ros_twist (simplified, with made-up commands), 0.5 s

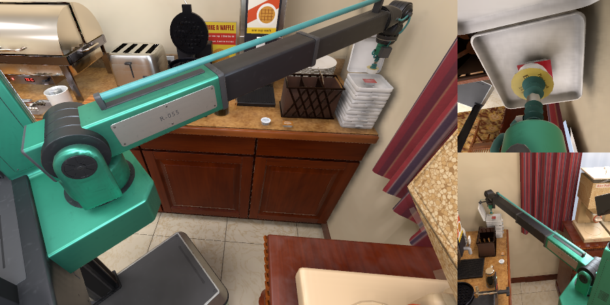R 1087 -172 1108, 0 0 -100, 73 -68 0, 0. Camera 65 -479 1474, 47 56 -68, 77 -64 0

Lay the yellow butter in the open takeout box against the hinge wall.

twist: {linear: {x: 0.031, y: 0.032, z: -0.072}, angular: {x: 0.01, y: 0.01, z: 0.00}}
gripper: {position: 0.000}
